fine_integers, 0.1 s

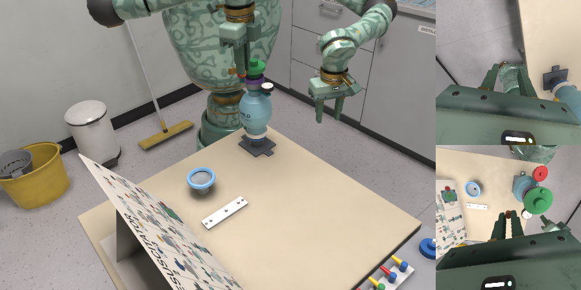R 455 -75 301, 1 0 -100, -65 76 0, 12. L 483 158 103, 0 -1 -100, -13 -99 1, 41. Base. Camera 1212 -322 712, -76 16 -63, 28 95 -10
45546,-7526,30067,-10786,29442,-1,1206,48291,15837,10315,31243,-2025,-43,4139,0,0,0

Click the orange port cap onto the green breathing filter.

42138,-5268,32719,-10042,29802,-1,858,48281,15849,10330,31231,-2022,-49,4139,6,-1,2
